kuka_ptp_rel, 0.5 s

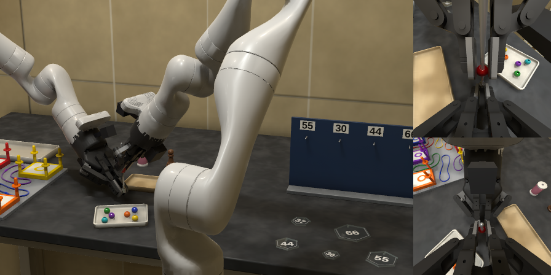R joints -10 44 -48 114 16 3 34, 494 15 877, 22 63 -75, 94 -34 0, 13. L joints -16 64 -42 88 -16 48 113, 504 44 812, -26 -72 -64, -94 34 0, 9. Camera -781 -686 1429, 88 35 -32, 37 -93 0

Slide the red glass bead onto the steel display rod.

R: PTP_REL {A1 2.59, A2 3.64, A3 4.01, A4 1.12, A5 1.23, A6 -5.21, A7 0.89}
R: GRIP(8.0)
L: GRIP(0.0)
